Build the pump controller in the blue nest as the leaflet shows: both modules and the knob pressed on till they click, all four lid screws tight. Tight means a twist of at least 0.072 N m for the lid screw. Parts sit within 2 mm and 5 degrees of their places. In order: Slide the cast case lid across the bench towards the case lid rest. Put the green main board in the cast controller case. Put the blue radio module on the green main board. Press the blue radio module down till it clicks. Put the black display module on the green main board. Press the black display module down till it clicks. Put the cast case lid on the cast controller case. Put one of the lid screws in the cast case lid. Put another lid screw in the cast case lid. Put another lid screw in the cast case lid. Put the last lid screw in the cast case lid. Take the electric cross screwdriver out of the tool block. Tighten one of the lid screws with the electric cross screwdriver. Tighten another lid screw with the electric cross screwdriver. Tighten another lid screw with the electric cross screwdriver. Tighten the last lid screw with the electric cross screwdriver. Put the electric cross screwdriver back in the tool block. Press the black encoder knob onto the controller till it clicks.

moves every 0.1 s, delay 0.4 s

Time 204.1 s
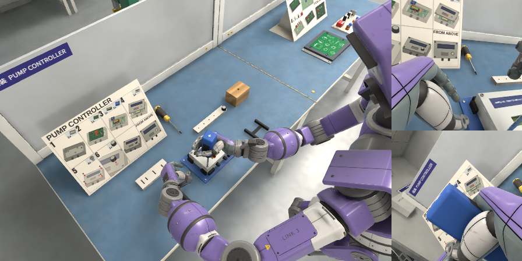C553 R497698376412504452452498588005t516531622i521558623m505544620r488552620e618711404 L485725371550571550571500429013t515473624i515433625m506457575r490460566e525668278

R500505501
hold
hold
Ri500496499m500501500r500498499
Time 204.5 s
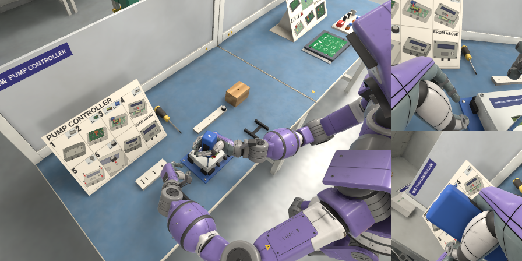C553 R497698375412504452452498588005t516531622i521558623m505544620r488552620e618711404 L485724371550571550571500429013t515473624i515433625m506457575r490460566e525668278

hold
hold
hold
hold
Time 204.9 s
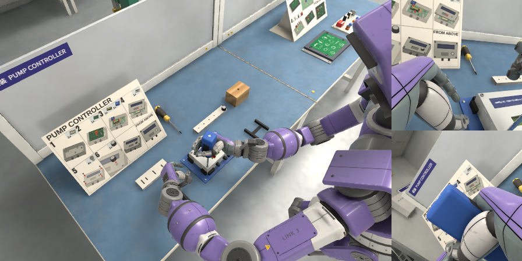C553 R497698376412504452452498588005t516531622i521558623m505544620r488552620e618711404 L485725371550571550571500429013t515473624i515433625m506457575r490460566e525668278

hold
hold
hold
hold
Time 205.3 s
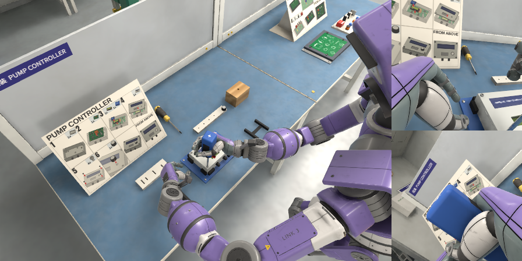C553 R497698376413504452452498587006t516531622i521558623m505545620r488552620e618711404 L485724371550571550571500429013t515473624i515433625m506457575r490460566e525668278

hold
hold
hold
hold
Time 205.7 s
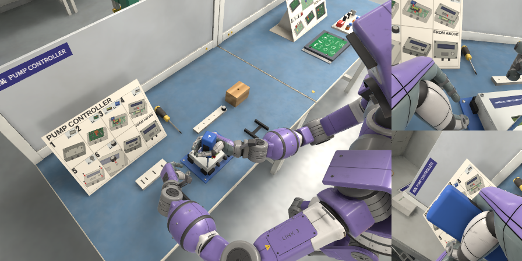C553 R497698375413504451451498587006t516531622i521558623m505545620r488552620e618711404 L485724371550571550571500429013t515473624i515433625m506457575r490460566e525668278

R501504502499500500500
R502503501499498500500
R502503501500497500500
R501502500500496500500
